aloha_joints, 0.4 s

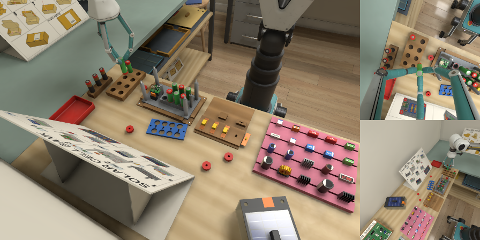R joints 100 75 -75 115 98 -106 -39, 510 -419 973, 0 0 -100, 17 99 0, 13, tips 0 -15 198, 11 6 199, -10 7 198. Torso joints 262. Base. Camera 939 54 1409, -52 -32 -79, -45 89 -7
[1.745, 1.300, -1.312, 2.003, 1.713, -1.850, -0.676, 0.07, 0.000, -0.015, 0.198, 0.011, 0.006, 0.199, -0.010, 0.007, 0.198, 0.262, 0.000, 0.000, 0.000]

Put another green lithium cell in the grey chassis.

[1.781, 1.103, -1.287, 2.105, 1.796, -1.865, -0.658, 0.00, 0.000, -0.006, 0.195, -0.001, -0.001, 0.194, 0.000, -0.001, 0.194, 0.261, 0.000, 0.000, 0.000]
